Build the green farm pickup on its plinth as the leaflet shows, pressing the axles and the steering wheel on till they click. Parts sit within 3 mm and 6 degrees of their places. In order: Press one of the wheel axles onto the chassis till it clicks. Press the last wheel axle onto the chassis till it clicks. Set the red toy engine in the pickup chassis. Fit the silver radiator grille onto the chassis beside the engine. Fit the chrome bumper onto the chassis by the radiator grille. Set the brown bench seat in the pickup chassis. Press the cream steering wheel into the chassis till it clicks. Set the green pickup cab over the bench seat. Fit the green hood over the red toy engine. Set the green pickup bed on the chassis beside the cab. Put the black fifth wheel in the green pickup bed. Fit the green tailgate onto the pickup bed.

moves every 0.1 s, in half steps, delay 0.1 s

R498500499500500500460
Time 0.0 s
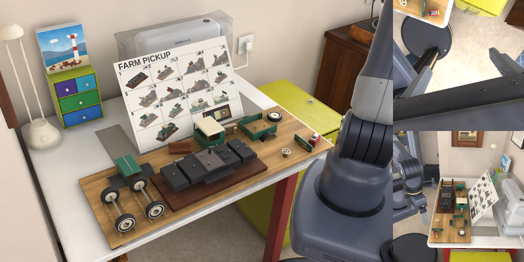C538 R632620499500600500541500591110e599539425

R493502496500500500460
R484504492500502500460
R466510481500504500468
R447516472500506500500
R427522462500506500500
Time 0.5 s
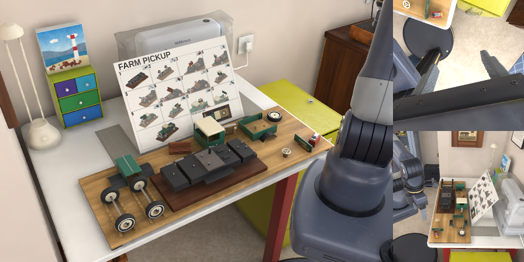C538 R627622496500600500543500590076e598538423

R415528455500508500500
R410530449500510500500
R406530448499510502500
R406530448499510502500
R407530451499510502500
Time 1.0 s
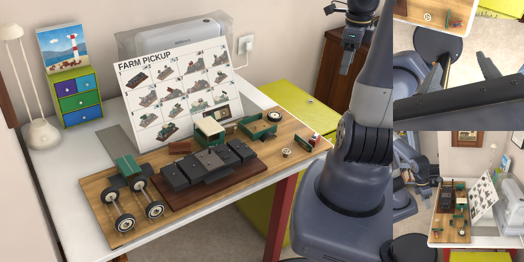C538 R603630484501600500550500587067e591537409

R407530451499508502500
R407530451499508502500
R407530451499510502500
R406530448499510502500
R407530451499510502500
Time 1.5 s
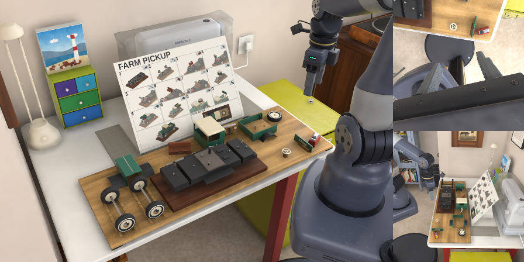C538 R577639470501600500558499582067e592537400

R406532450499510502500
R406532450498510501500
R404532450498510501500
R407530451499508502500
R407530451499508502500
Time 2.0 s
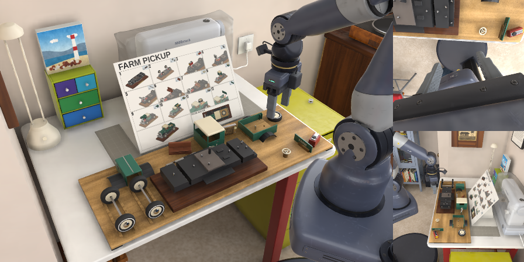C538 R554647458501600500564499577067e593537404

R406530450499510502500
R404532450499510502500
R407532451499510502500
R407530453497510503500
R403530452497510503500
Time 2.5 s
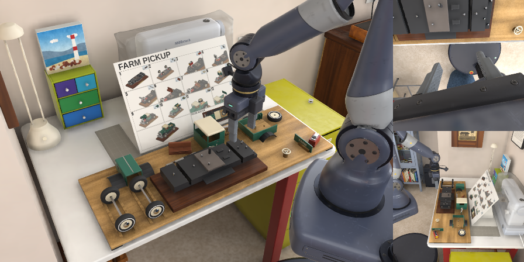C538 R527656443501600501572499570067e580538413

R405532452499508502500
R406532450499508502500
R406532450498510501500
R406530450498510501500
R404532450499510502500
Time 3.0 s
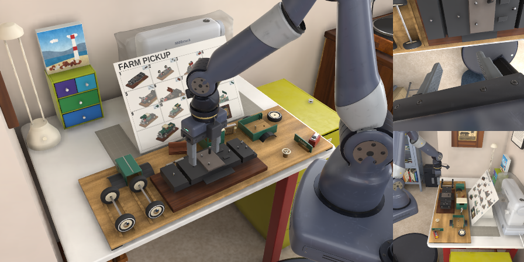C538 R501665430501600500577500563067e558543416

R406532450499510502500
R405532452499510502500
R405532452499508502500
R407530451499508502500
R409532451500510500500
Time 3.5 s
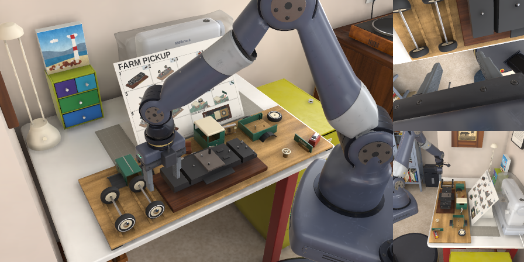C538 R475673416500600500583500556067e537554412

R411532454500510500500
R419532460498508501500
R436532467498506501500
R460526479499504502500
R478518488
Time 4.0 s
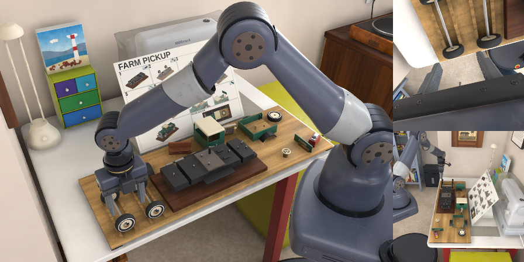C538 R454682405501600500587499550067e521570406

R491508496
R498502499
hold
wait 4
R503496503
hold
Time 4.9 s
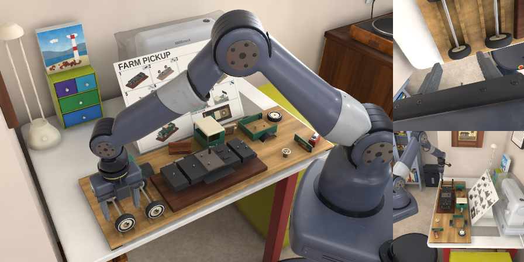C538 R452684404500600500587500549067e518573405

hold
R504500501
R506508502
R505518503
R505528503
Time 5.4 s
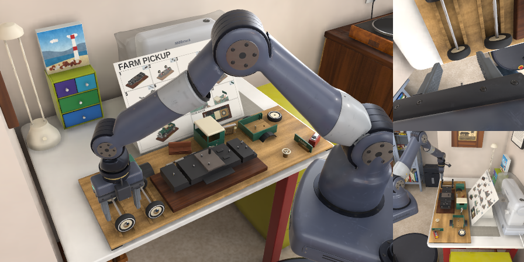C538 R452685405500600500587500549067e518573405

R504538501
R502542501
R502538501
R504530501
R504518501
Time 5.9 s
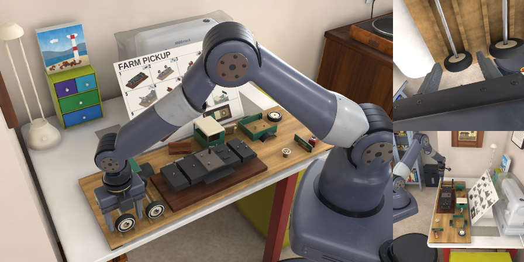C538 R453696405500600500587500549067e514579405

R502508501
hold
hold
R501496502499500502474
hold
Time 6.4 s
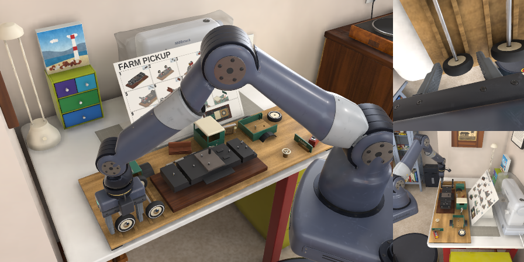C538 R453698405500600500587500549067e513580405

R504498501500500500500
hold
hold
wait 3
R502488501
R502472501
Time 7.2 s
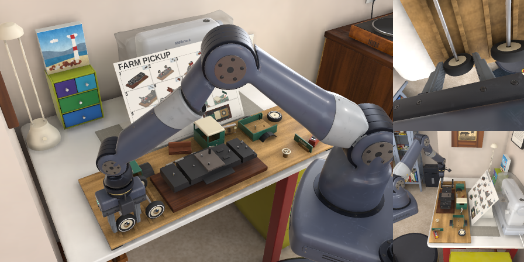C538 R453697405500600500587500549053e513580405

R501450502
R507432504
R522426512
R538432522
R559448536
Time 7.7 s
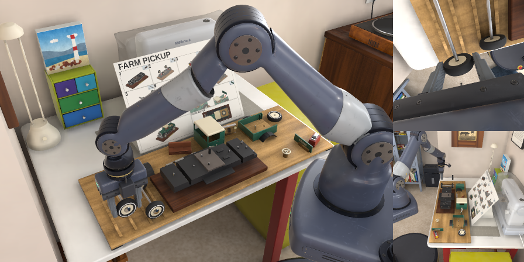C538 R456682407500600500587500549053e519571406

R577468547
R586482552
R593490556
R593496556
R591498555
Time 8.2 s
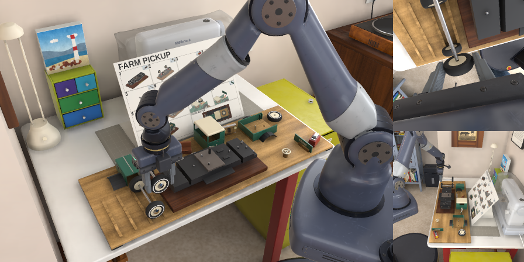C538 R475676418500600500587501549053e534557412

R584502551
R570506541
R545510526
R525510515
R511508505
